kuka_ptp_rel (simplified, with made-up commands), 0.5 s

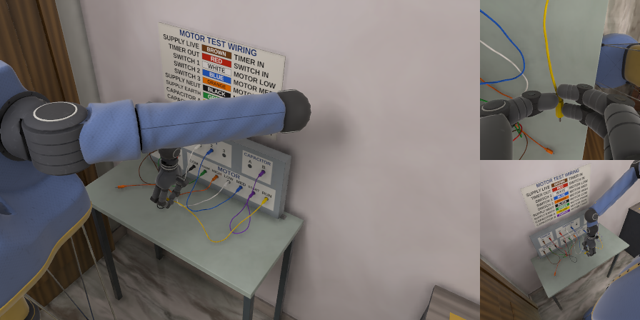R joints 87 47 -119 130 -60 -22 -1, 498 -195 124, 2 10 -99, -98 20 0, 1, tips 0 -14 158, 15 5 160, -15 14 161. Torso joints 905. Camera -417 -861 1178, 73 30 -61, 41 -91 3

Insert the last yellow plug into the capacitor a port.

PTP_REL {A1 6.79, A2 9.85, A3 2.30, A4 1.08, A5 -5.61, A6 5.13, A7 29.66}
GRIP(0.0)
SET_thumb({thumb_x 0.0, thumb_y 4.4, thumb_z -3.8})
SET_index({index_x 0.0, index_y -4.6, index_z -2.8})
SET_middle({middle_x 0.0, middle_y -5.0, middle_z -2.3})
SET_torso({t1 1.0})
